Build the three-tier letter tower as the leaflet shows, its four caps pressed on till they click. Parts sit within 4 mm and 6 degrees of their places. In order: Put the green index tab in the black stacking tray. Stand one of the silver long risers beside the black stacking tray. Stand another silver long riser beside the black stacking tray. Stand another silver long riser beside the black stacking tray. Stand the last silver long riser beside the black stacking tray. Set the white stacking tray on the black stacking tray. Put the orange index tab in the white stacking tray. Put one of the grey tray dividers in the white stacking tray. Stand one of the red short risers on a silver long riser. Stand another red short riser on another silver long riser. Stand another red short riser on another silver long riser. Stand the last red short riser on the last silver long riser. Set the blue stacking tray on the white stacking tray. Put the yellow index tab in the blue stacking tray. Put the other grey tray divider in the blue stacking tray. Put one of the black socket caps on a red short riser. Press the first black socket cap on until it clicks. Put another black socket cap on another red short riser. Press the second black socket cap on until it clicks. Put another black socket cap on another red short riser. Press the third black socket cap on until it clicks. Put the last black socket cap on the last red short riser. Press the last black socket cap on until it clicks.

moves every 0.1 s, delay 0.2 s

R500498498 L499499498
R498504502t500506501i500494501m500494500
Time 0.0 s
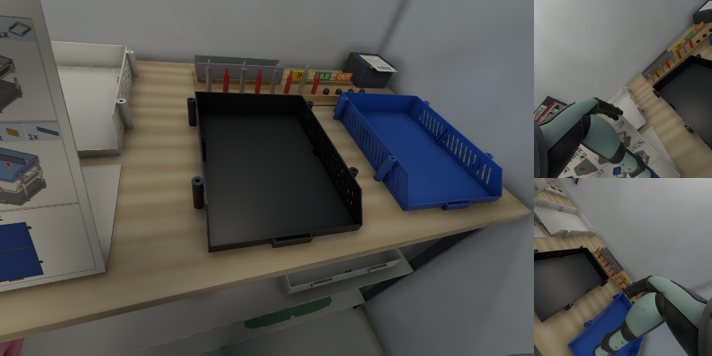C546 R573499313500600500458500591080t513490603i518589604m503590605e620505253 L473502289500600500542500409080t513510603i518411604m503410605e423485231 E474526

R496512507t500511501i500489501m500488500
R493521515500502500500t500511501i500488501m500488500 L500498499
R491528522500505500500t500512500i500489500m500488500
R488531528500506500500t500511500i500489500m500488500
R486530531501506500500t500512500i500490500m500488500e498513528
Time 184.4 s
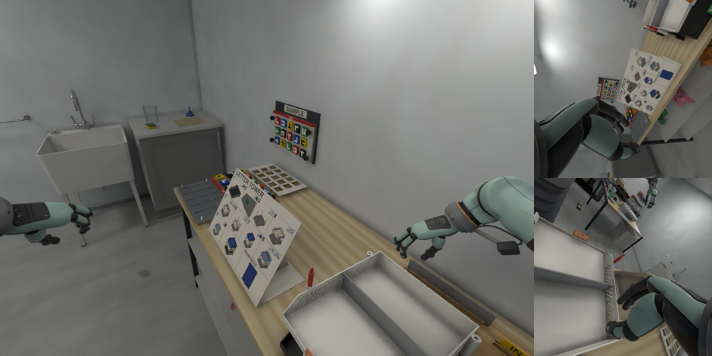C528 R595608355501599513403498526030t513518604i517561605m503561605e625578276 L412575334471584547427512433028t512481605i518440606m503440605e376561237 E474526

R541532502503508497500
R538535502503508498500
R534538501503508498500
R529542500502507497500
R520545498502507497500
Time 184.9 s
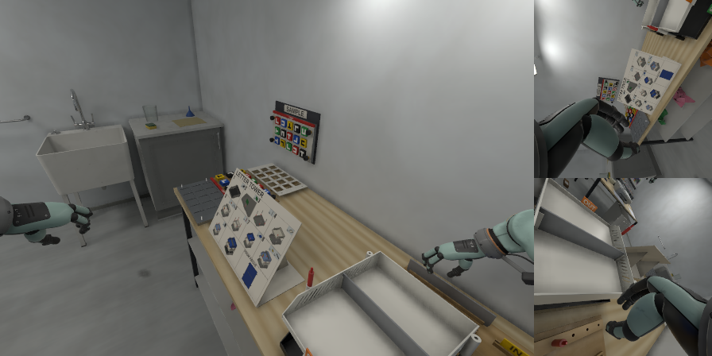C528 R614625357505598517408498538030t513518604i517561605m503561605e622589272 L412575334471584547427512433028t512481605i518440606m503440605e376561237 E474526

R511546496503507497500
R502538494502506497500
R496527494501504498500
R496514495
hold
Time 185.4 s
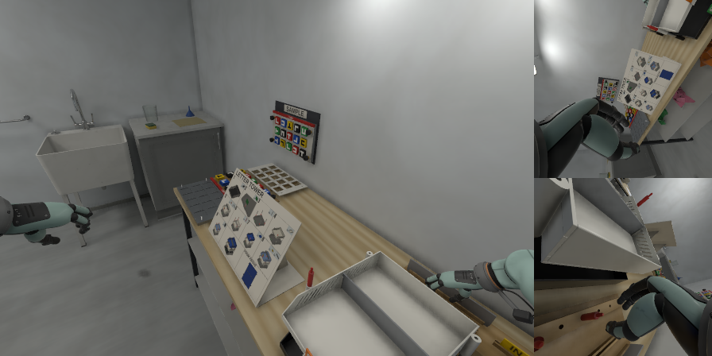C528 R620646356511598519412500547030t513518604i517561605m503561605e617601269 L412575334471584547427512433028t512481605i518440606m503440605e376561237 E474526

hold
hold
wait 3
R500509500
R501519501
R501522501
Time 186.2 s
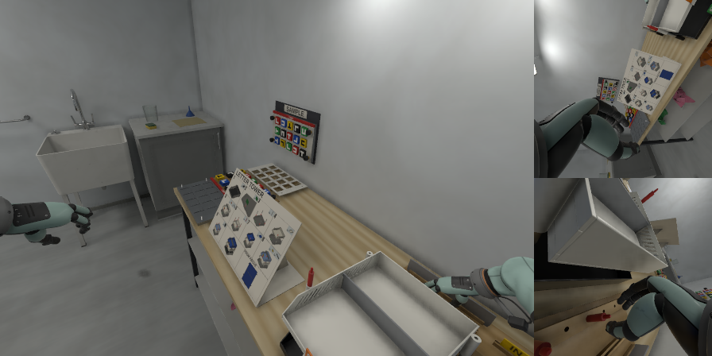C528 R620648355511597519412500548030t513518604i517561605m503561605e616602269 L412575334471584547427512433028t512481605i518440606m503440605e376561237 E474526

R501521499
R500514498
R499507498
R499502499
hold
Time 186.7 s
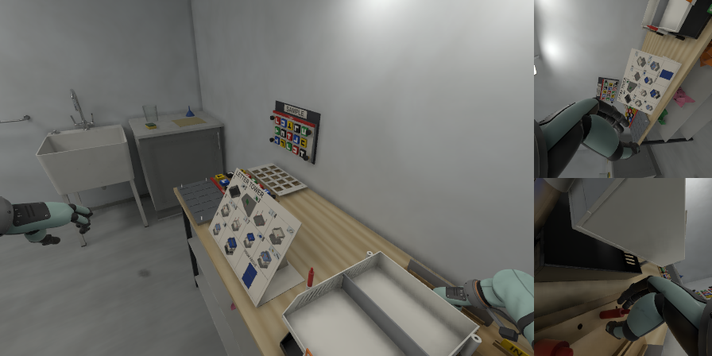C528 R620659356511598519412500548030t513518604i517561605m503561605e612606271 L412575334471584547427512433028t512481605i518440606m503440605e376561237 E474526

hold
Rt501507500i500494500m500493500
Rt501511500i501491501m500490502
Ri500491501m500490501
Ri500493500m500490499
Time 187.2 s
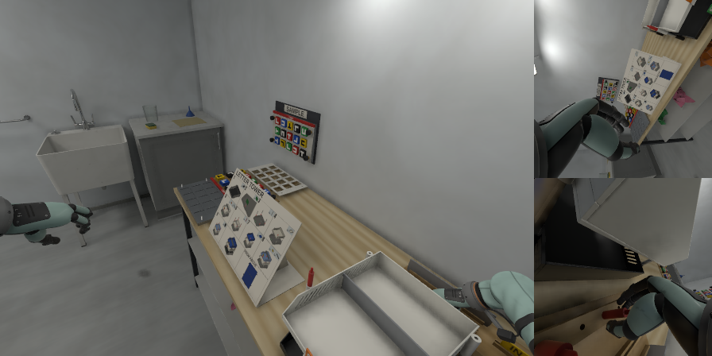C528 R620660356511597519412500548019t513524604i518556605m503556606e612606272 L412575334471584547427512433028t512481605i518440606m503440605e376561237 E474526

hold
Rm500496499
Rt500503500i500497499m500497499
Rt500505499i500496498m500496499
Rt500506499i500495498m501496499
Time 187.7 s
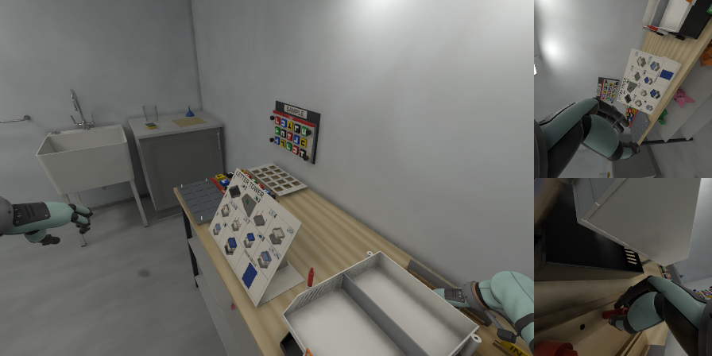C528 R620660356511597519412500548008t514528605i518550606m503547605e612606272 L412575334471584547427512433028t512481605i518440606m503440605e376561237 E474526

Rt499508499m501495499
Rt499509498
Rt499510497i499496500m500496498
R500497499
R500492499
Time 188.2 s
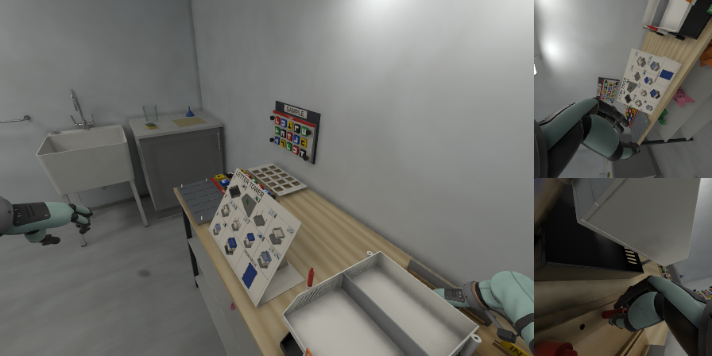C528 R620660356511597519412500548005t513529605i518549605m504545606e612606272 L412575334471584547427512433028t512481605i518440606m503440605e376561237 E474526

R500485498
R499480498
R499478499
R499477502
R499474506e504492505
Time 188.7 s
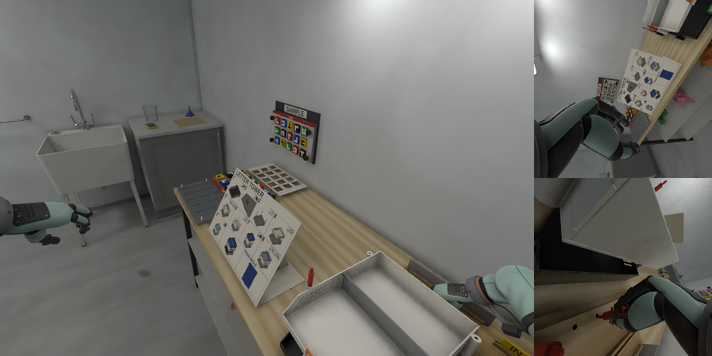C528 R620652356511597520412501548005t513529605i518549606m504546606e615603270 L412575334471584547427512433028t512481605i518440606m503440605e376561237 E474526

R498465511
R495457516
R491454518501501500500
R486454517
R481456516500501501500
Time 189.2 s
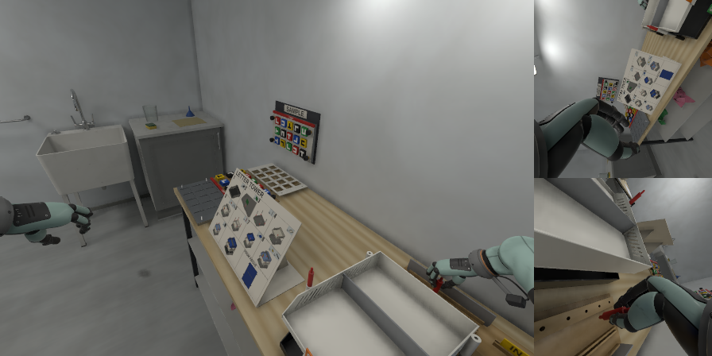C528 R618633363511597520412500548005t513529605i518549606m504546606e619595275 L412575334471584547427512433028t512481605i518440606m503440605e376561237 E474526

R476458517
R470463516
R464468514
R458476512501501500500
R454484511
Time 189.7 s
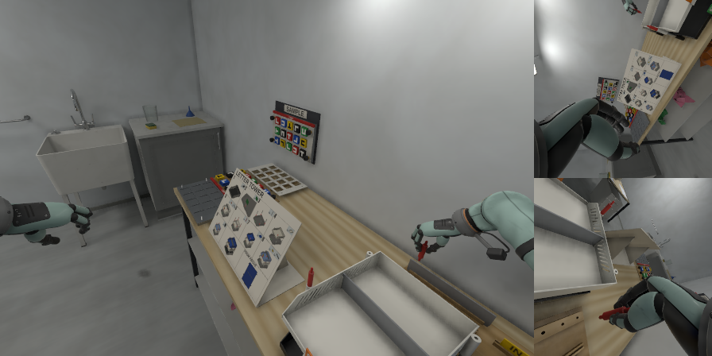C528 R603613372511597519413500549005t513529605i518549606m504546606e620584284 L412575334471584547427512433028t512481605i518440606m503440605e376561237 E474526

R453494509
R455503506500501501500
R465508504
R477509502e492512507
R488506500e494510504
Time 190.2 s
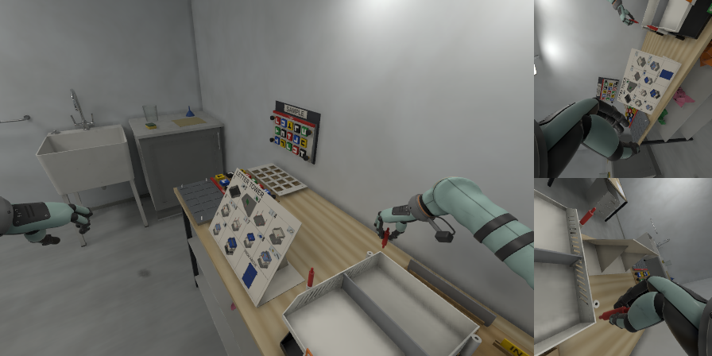C528 R580611377512597519414501551005t513529605i518549606m504546606e618582291 L412575334471584547427512433028t512481605i518440606m503440605e376561237 E474526

hold
hold
hold
hold
hold
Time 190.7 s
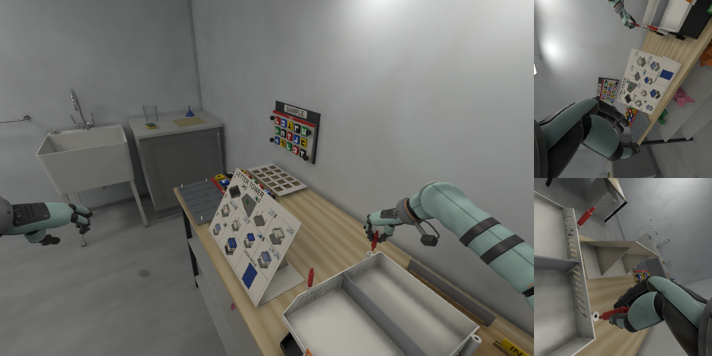C528 R577614378511597519414500551005t513529605i518549606m504546606e616585292 L412575334471584547427512433028t512481605i518440606m503440605e376561237 E474526

R499501499500500501500
R499503499499500502500
R499504499498500502500
R499504498
R500502498499500501500
hold
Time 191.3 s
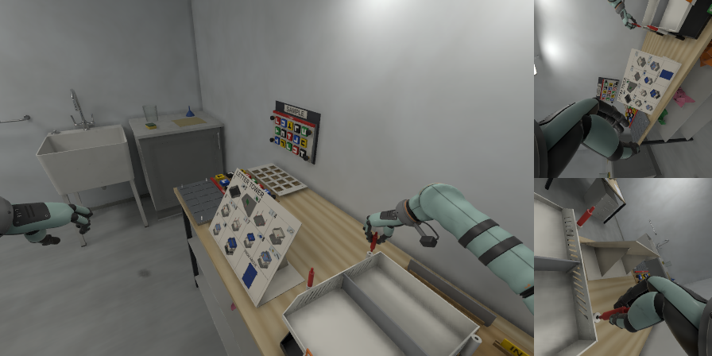C528 R577616378509598517414499551005t513529605i518549606m504546606e615586292 L412575334471584547427512433028t512481605i518440606m503440605e376561237 E474526

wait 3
R499498499
hold
R499498500
R499499501
R499501501
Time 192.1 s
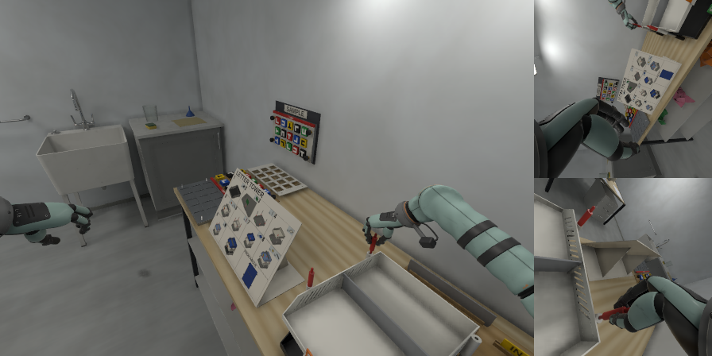C528 R577616378508598516414499551005t513529605i518549606m504546606e615586293 L412575334471584547427512433028t512481605i518440606m503440605e376561237 E474526

R499501500
R500500499
R500500499
R500501499500500501500
R500501499
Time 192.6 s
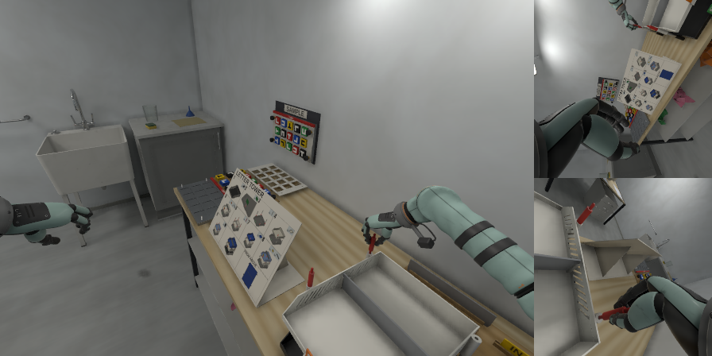C528 R577618379508598516414499551005t513529605i518549606m504546606e615587293 L412575334471584547427512433028t512481605i518440606m503440605e376561237 E474526

hold
hold
hold
R500501498498500501500
R500504498497500502500
R501505499498500502500
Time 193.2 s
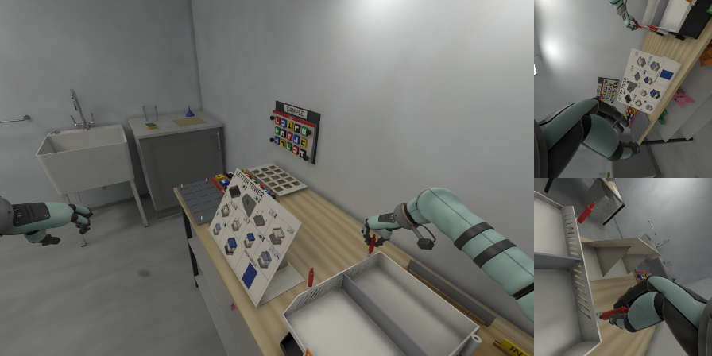C528 R577619379507598516414498551005t513529605i518549606m504546606e614588293 L412575334471584547427512433028t512481605i518440606m503440605e376561237 E474526

R501504499
R500502499500500501500
hold
hold
hold
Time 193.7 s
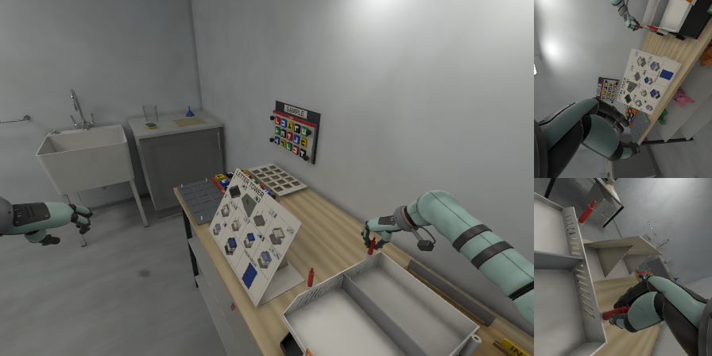C528 R577621379504599513414497551005t513529605i517549606m504545606e614589294 L412575334471584547427512433028t512481605i518440606m503440605e376561237 E474526

E499502
E492518
E481544
E472567
E470572
E477555
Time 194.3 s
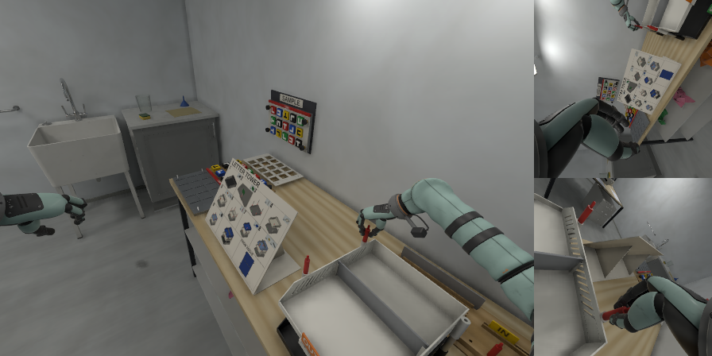C534 R570619383503599513412497547005t513529605i517549606m504545606e610587300 L407573331469584545430512430028t512481605i518440606m503440605e375559232 E471532

hold
hold
hold
hold
hold
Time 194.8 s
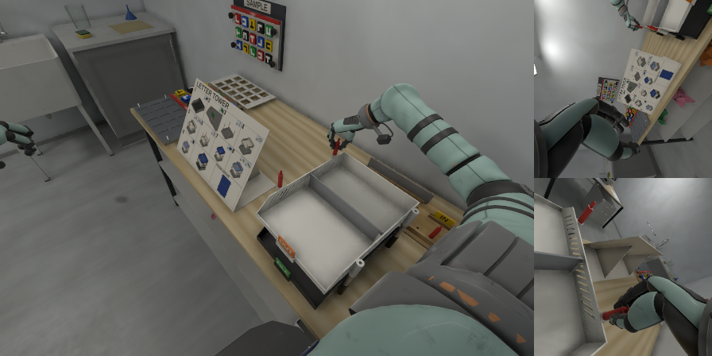C547 R555614391502599514408497538005t513529605i517549606m504545606e603582312 L398568324465584542437512423028t512481605i518440606m503440605e376554222 E466546

hold
R500499498t499501499i500500499m500500499
R500498498t499500500m500500499
R500497499t500501500i500500501m500499500
Rt501500500i500501500m500501500
R500496498t500499500i500501500
R500495498t500498500i500502500m500502500
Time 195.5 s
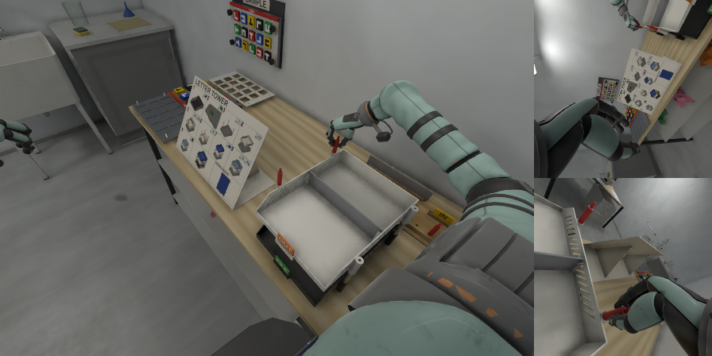C547 R555614391502599514408497538008t513528605i518551607m503547606e603582312 L398568323465584542437512423028t512481605i518440606m503440605e375554222 E466546

R500494498t500496500i500504500m500504500
R500492499t500492499i500508499m500511500
R499485499t500491499i500509499m500512500
R500477498t500494500
R504472495t500497500i500503500
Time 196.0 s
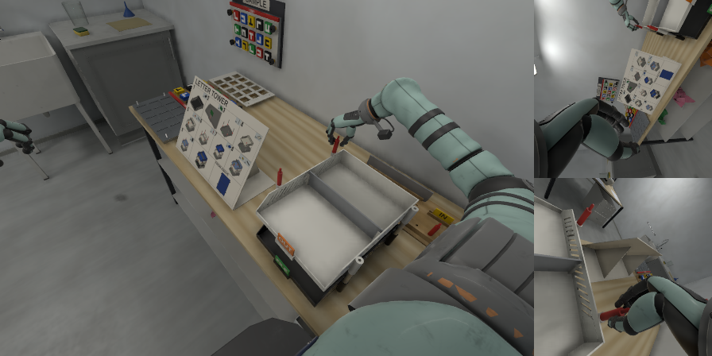C547 R555610391502599514408497538024t513521605i518558606m503557606e604579312 L398568323465584542437512423028t512481605i518440606m503440605e375554222 E466546

R510469491500501500500
R522472483500502499500
R533477475501502499500e520491475
R540483471501503499500e520498469
R542489471500503499500e517503468
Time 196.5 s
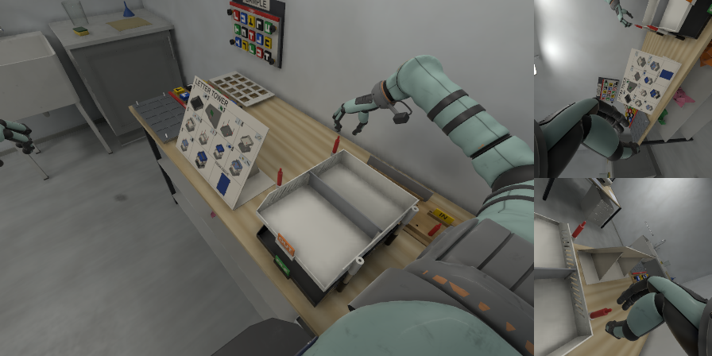C547 R562597386503599514408497540030t513518605i518561605m503561606e612572306 L398568323465584542437512423028t512481605i518440606m503440605e376554221 E466546

R541496471500503499500
R541501471500503498500
R541507471500503498500
R540512471500503499500
R539517472500503499500
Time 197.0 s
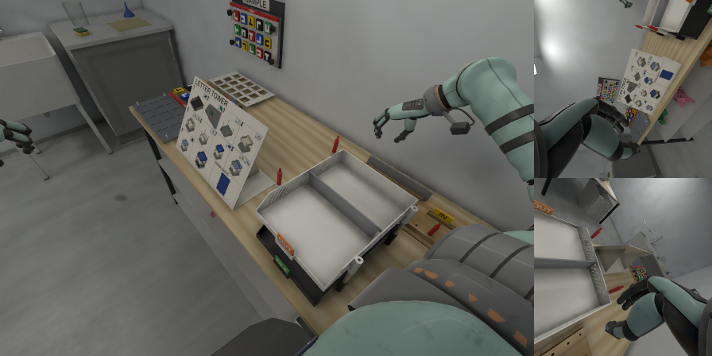C547 R585594371506599516411498545030t513518605i518561605m503561606e619576287 L398568324465584542437512423028t512481605i518440606m503440605e375554222 E466546

R538522473500503498500
R536527474501503498500
R533530475501503498500
R531532477500503498500e491522477
R529534479500503499500
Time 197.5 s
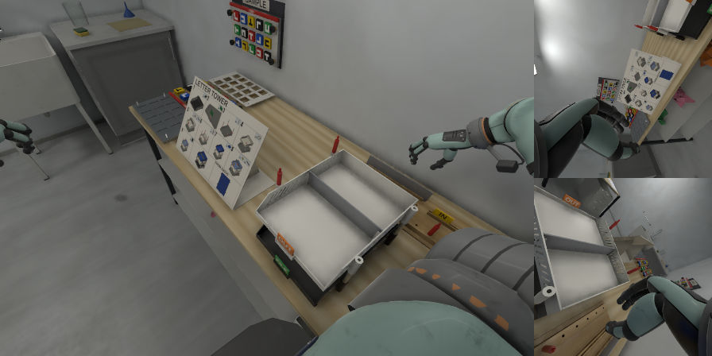C547 R605607357508598517413498550030t513518605i518561605m503561606e619585270 L398568324465584542437512423028t512481605i518440606m503440605e375554222 E466546

R527537481501503499500
R524538482501503498500
R522539483500503498500
R520538484500503498500
R515531488
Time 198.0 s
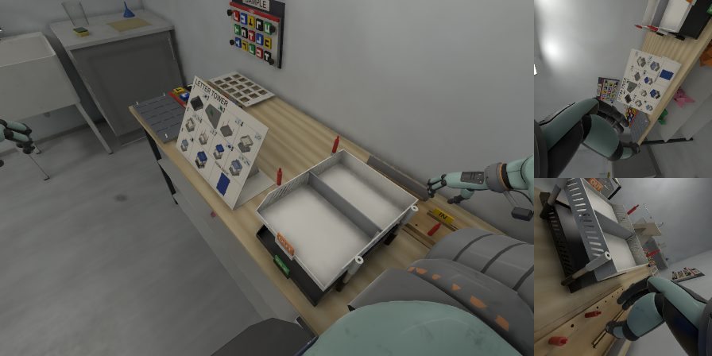C547 R621627347511598518416499555030t513518605i518561605m503561606e612596261 L398568324465584542437512423028t512481605i518440606m503440605e375554222 E466546

R510522492500502499500
R505511495
hold
hold
hold
